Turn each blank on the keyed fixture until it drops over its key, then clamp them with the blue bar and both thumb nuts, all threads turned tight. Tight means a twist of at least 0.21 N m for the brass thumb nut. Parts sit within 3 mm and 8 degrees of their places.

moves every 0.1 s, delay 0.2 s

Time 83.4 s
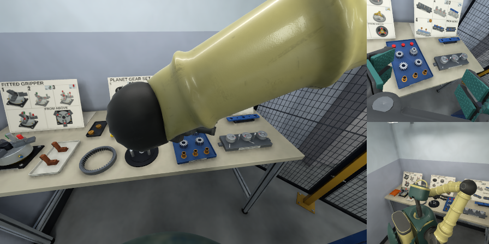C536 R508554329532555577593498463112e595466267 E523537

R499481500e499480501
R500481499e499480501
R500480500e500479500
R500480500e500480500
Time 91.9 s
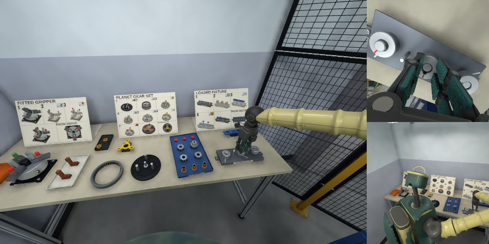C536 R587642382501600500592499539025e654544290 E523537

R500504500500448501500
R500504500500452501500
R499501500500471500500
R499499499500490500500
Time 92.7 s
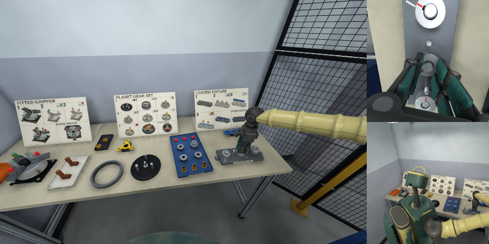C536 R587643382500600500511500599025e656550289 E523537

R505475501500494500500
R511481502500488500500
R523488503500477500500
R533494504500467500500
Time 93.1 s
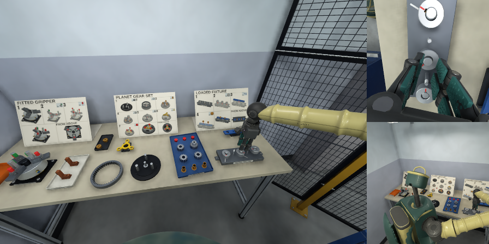C536 R588636382500600500507500600025e657547288 E523537

R537499505500464500500e512513488
R535504505500465500500
R526511504500473500500
R516515502500482499500
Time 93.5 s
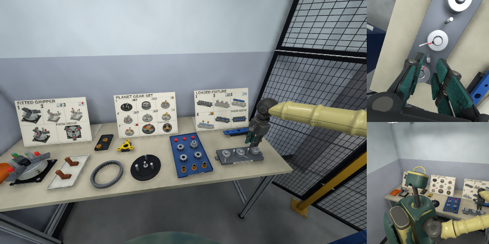C536 R603633385500600500457500590025e662551281 E523537

R507515501500491499500
R501515500
R499514500
R499512500500504500500
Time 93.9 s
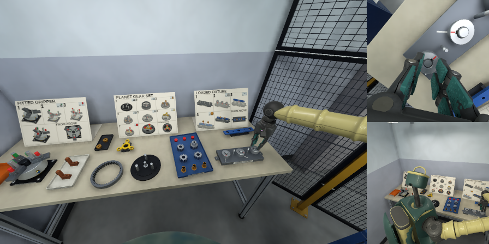C536 R610638385500600500438500578025e663554280 E523537

R500506500500522500500
R500504499500541500500
R500504499500550500500
R500505499500552500500e499498501
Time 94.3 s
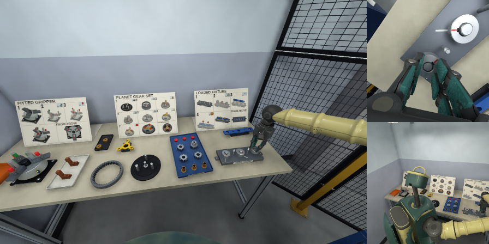C536 R610642386500600500456500590025e663554281 E523537

R499504499499551500500e498500503
R499504500499551500500
R500504500499551500500
R500504499499552500500
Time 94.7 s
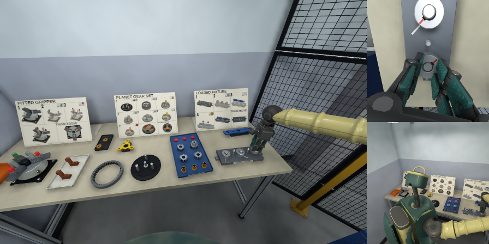C536 R610642386500600501523499597025e663553282 E523537

R500504499500551500500
R500504499500552500500
R500504499499552500500
R500504500499551500500e498496501
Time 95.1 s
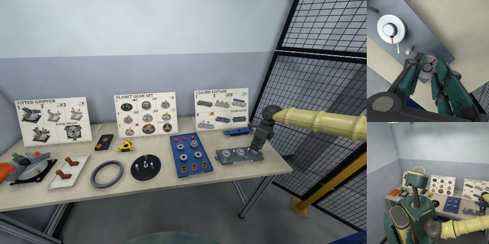C536 R610642386500600501585499553025e662549282 E523537

R500505500499551500500
R500504499500552500500
R499504499500543500500
R499502501500523500500
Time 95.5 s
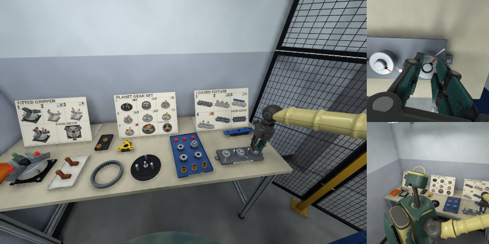C536 R610642386500600501598500479025e660546283 E523537

hold
R500499499500501500500
hold
hold
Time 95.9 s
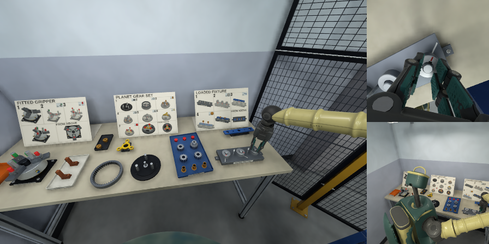C536 R610643385501600501581500442025e659544283 E523537

R499481501
R499464503501501500503
R497466508504503499500
R495480514507506497508
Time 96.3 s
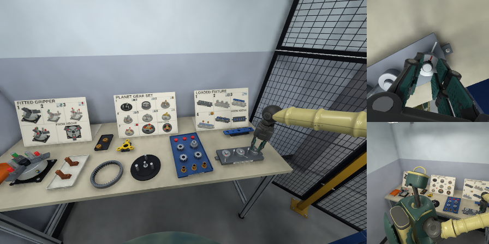C537 R609638385500600501581500442025e659540281 E523537

R494490525512510493500
R492495534517514490506e483486516
R490498538518516487500e475485524
R490498539517517484506e466483532
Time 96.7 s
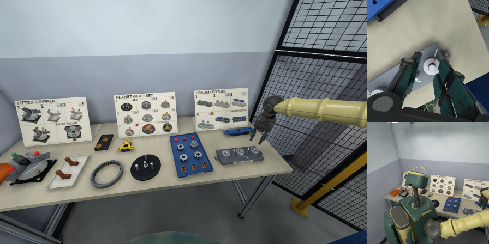C536 R608630392506599512575503434034e656535283 E523537

R491499539516517482500
R491499538514517481505
R491499535511517481500
R492499534509516480505
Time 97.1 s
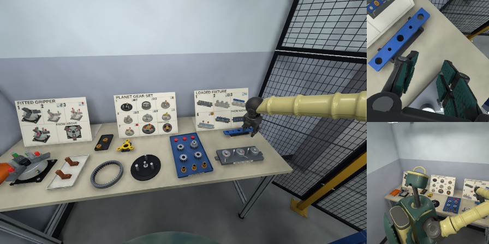C536 R604629411537587532555507417049e637528301 E523537

R492499533506516479500
R492500532504516479504
R492502529503514481500
R493505523502512484500
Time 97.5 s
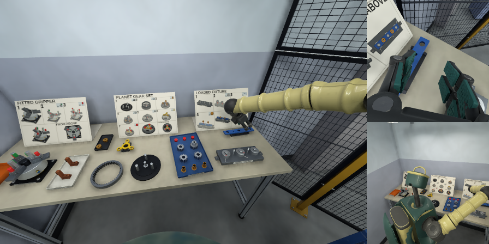C536 R601629425567569527535504406058e611531320 E523537

R495508515501509489500
R497511508500504493500
R499515502500501497500
R500518500
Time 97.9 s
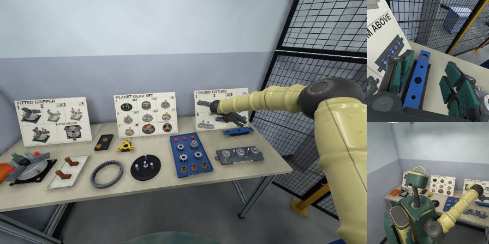C537 R598631434582555517520501402060e596540329 E523537

R500513500
hold
hold
R500499499
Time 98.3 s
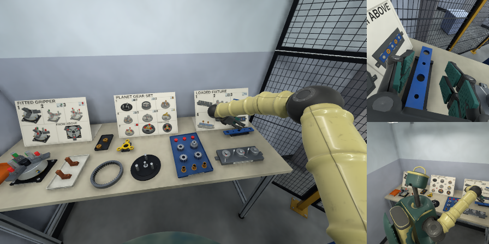C536 R598638435584553516519500402060e594545332 E523537

hold
hold
R507510503500500500492
R513519505500500500490
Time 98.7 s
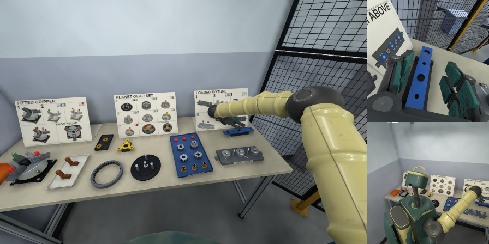C536 R598638434584553516519500402060e594545332 E523537

R513523505
R508521503
R504516501
R502512500
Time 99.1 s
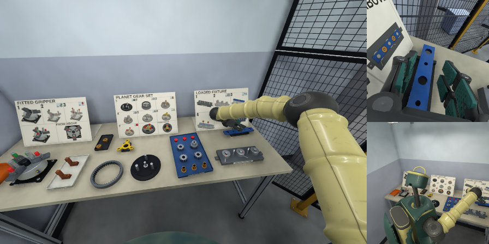C537 R602644436583553516519500402050e595550333 E523537

R502506500
hold
R500500499
R499500500500499500471
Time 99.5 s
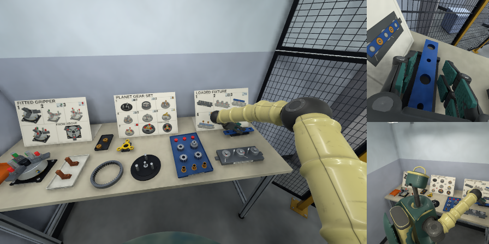C537 R604650437584553516519500402050e595554333 E523537

R500500500
hold
hold
hold
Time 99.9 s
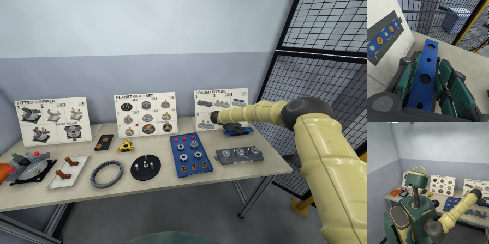C536 R604650437583553517520500402036e595554333 E523537

hold
R500478500
R499458499
R497451494500501500500
R496459488
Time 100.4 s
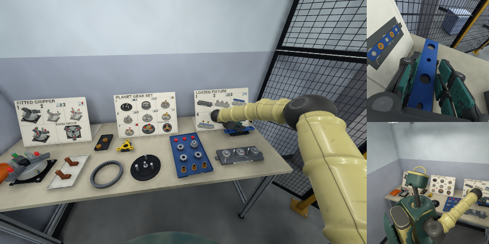C537 R604641436583552517520500402035e596548331 E523537

R494474482500501500500
R492486473
R488494459500502499500
R484497448500503500500
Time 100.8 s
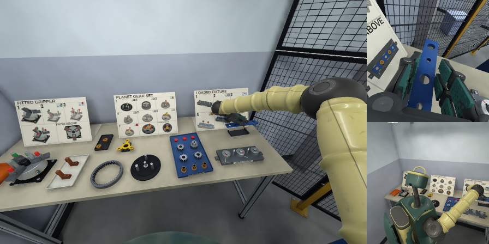C537 R602629430583553517520500402035e599538328 E523537

R482500443499503500500
R483500444499503500500
R483500444499503500500
R483500445499503500500
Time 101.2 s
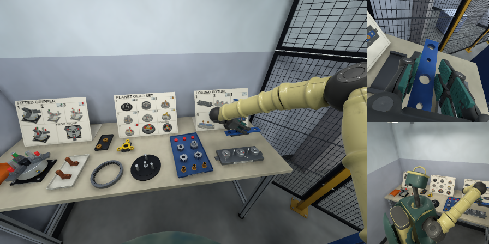C536 R595629408584552515517501402035e604528322 E523537

R486502453500503500500
R489505463
R493506479499502500500
R497506492
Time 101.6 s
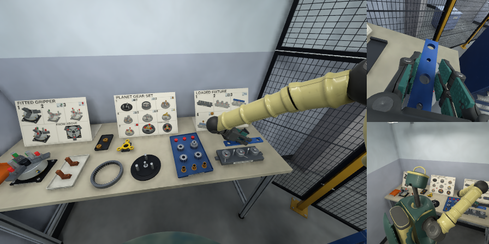C536 R589629386584552513515501401035e607521317 E523537

R499508498
R500510500
R500506500
hold
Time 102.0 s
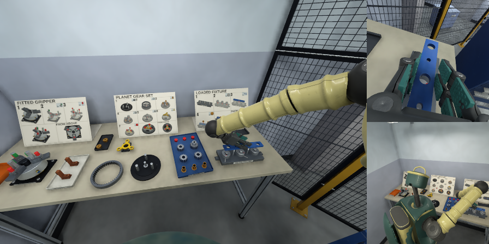C536 R588633382584553511513500401035e607522318 E523537

R499500499
hold
hold
hold
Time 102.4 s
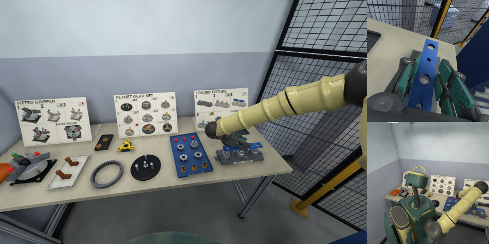C536 R588634382584553511513500401035e607523318 E523537

R499501500
R498503500500499500500
R498505500
R499505499
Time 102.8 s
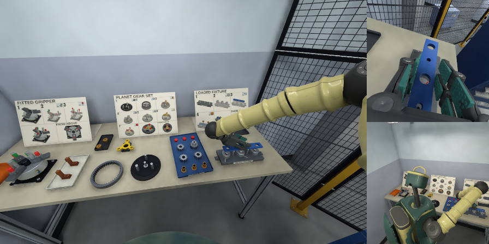C536 R587634382584553512514500401035e607523318 E523537

R499504499
R499505500
R500507500
R500508500
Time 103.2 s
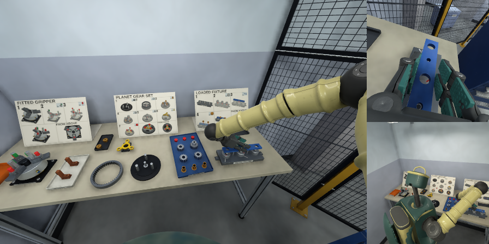C536 R587637382584553512514500401035e607524319 E523537

R499508500
R499507500
R500506500
R500504500
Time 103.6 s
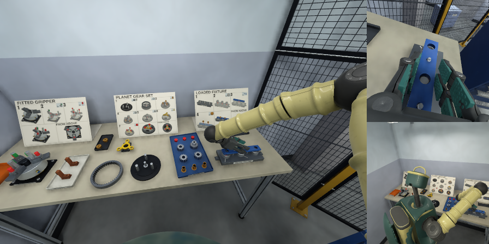C536 R587641382584553512514500401035e606527320 E523537

R500502500
hold
hold
R500500500500500500518
hold
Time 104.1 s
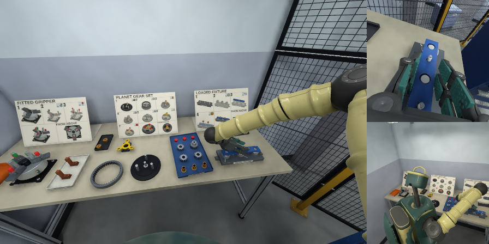C536 R587642382584553512514500401035e606528321 E523537

hold
hold
R499489499499499500500
R499469499498498499500
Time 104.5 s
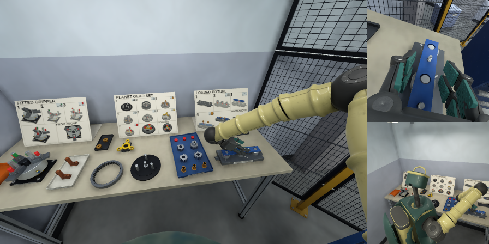C536 R587642382584553512514500401054e606528321 E523537

R500461500491491499500
R499467501478480498500
R500478501470473496500
R500486501468471494500
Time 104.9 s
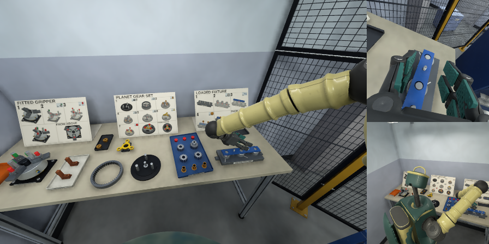C536 R587629382583553517530483406054e607517315 E523537

R500490500468470493503
R499490500469470493500
R499490500469470492500
R500491500469469491500
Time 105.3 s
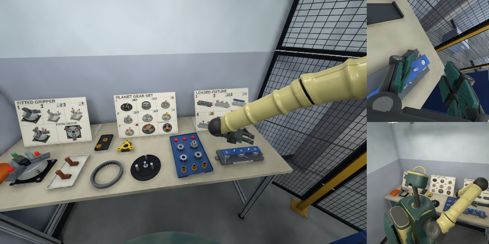C536 R587623382579555527560441447057e607508309 E523537

R499491501471470490500
R499490501474473490500
R499493500479478492500
R500495500485483494500
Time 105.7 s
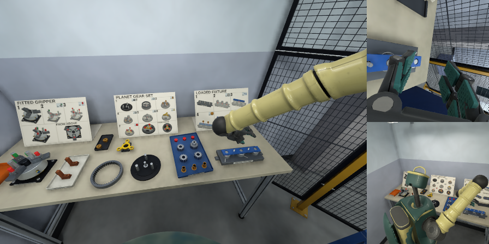C536 R587619383573558536560420506057e606500304 E523537

R500497500491489496500
R500498500496496498500
hold
hold
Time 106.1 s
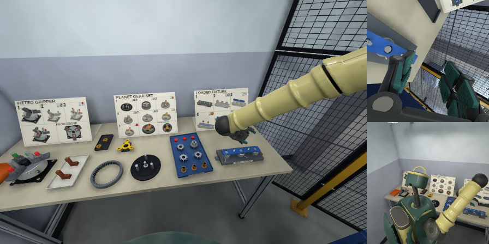C536 R587618383571559540551419529057e606497301 E523537

hold
B500500506
B500500516
B500500527
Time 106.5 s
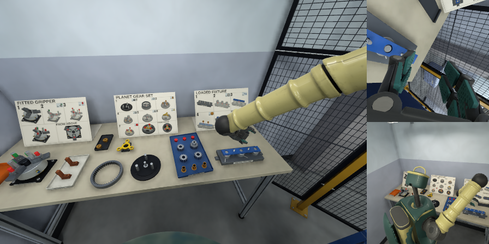C536 R587618383571559540551419529057e605497302 E523537

R498500501 B500500537
R498500501 B500500546
B500500556
R498500501500499500500 B500500563
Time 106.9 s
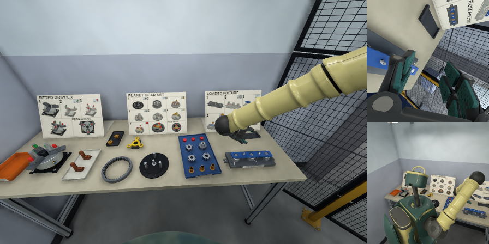C536 R586618383571559540551419529057e607497299 E523537

B500500568
B500500574
B500500577
R499499500 B500500578
